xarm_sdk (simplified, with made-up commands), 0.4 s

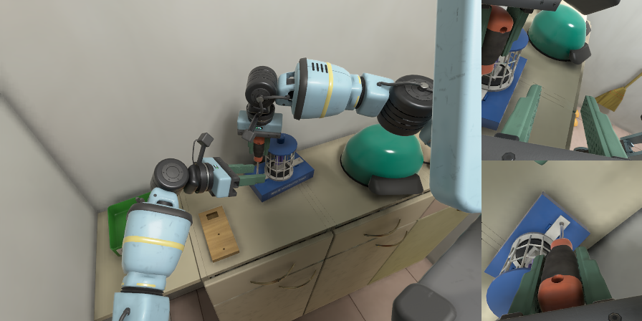R 611 -4 190, 10 -2 -100, 68 73 5, 31. L 523 76 219, -19 -91 -36, -97 10 24, 44. Base. Camera 176 323 690, 61 -37 -71, -57 -82 -6
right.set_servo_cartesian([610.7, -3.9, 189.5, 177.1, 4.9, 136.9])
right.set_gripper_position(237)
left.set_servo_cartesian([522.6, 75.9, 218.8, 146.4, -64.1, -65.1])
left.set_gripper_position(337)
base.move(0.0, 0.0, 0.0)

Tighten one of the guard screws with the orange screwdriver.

right.set_servo_cartesian([610.8, -4.1, 187.7, 174.9, 0.4, 84.0])
right.set_gripper_position(4)
left.set_servo_cartesian([522.7, 75.8, 218.9, 146.5, -64.1, -65.1])
